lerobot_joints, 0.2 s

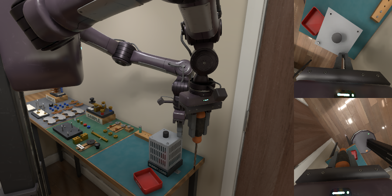R joints 116 53 -127 115 -69 7 -122, 431 -251 333, 0 0 -100, -100 -1 0, 29. L joints 58 5 -73 54 -80 -33 94, 514 9 169, 0 0 -100, 59 80 0, 8. Torso joints 945. Base. Camera 116 -721 647, 30 88 -36, 94 -33 -1
{"right_j1.pos": 115.6, "right_j2.pos": 52.7, "right_j3.pos": -127.3, "right_j4.pos": 114.9, "right_j5.pos": -68.7, "right_j6.pos": 7.0, "right_j7.pos": -122.3, "right_grip.pos": 26, "left_j1.pos": 58.4, "left_j2.pos": 5.0, "left_j3.pos": -72.5, "left_j4.pos": 53.7, "left_j5.pos": -80.4, "left_j6.pos": -33.4, "left_j7.pos": 94.4, "left_grip.pos": 7, "t1.pos": 944.9, "forward.pos": 0.0, "left.pos": 0.0, "turn_left.pos": 0.0}

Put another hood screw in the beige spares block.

{"right_j1.pos": 115.6, "right_j2.pos": 52.7, "right_j3.pos": -127.3, "right_j4.pos": 114.9, "right_j5.pos": -68.7, "right_j6.pos": 7.0, "right_j7.pos": -122.3, "right_grip.pos": 0, "left_j1.pos": 56.0, "left_j2.pos": 4.8, "left_j3.pos": -67.1, "left_j4.pos": 53.6, "left_j5.pos": -81.9, "left_j6.pos": -37.8, "left_j7.pos": 117.9, "left_grip.pos": 0, "t1.pos": 945.0, "forward.pos": 0.0, "left.pos": 0.0, "turn_left.pos": 0.0}
